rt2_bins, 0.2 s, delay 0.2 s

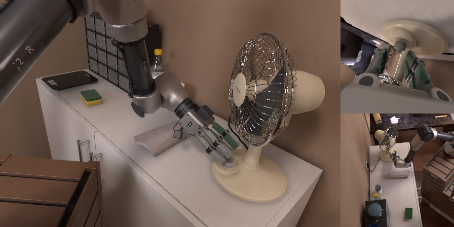R 715 313 80, 74 -45 -49, 48 87 -8, 43. Camera 554 -244 489, 0 87 -48, 100 4 7

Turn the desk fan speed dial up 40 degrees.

0 103 142 144 128 128 127 65
